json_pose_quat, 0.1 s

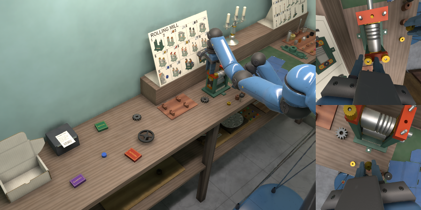R 547 -80 99, 39 11 -91, 48 -87 10, 21. L 687 -13 153, 0 0 -100, -94 33 0, 31. Base. Camera -271 1177 1224, 57 -48 -67, -64 -77 1
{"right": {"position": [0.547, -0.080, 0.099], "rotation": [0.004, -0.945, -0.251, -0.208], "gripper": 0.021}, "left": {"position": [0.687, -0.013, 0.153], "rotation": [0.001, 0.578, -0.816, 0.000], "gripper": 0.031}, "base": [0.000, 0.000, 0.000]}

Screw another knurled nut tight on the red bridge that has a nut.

{"right": {"gripper": 0.000}, "left": {"position": [0.688, -0.013, 0.152], "rotation": [0.001, 0.744, -0.668, 0.000]}}
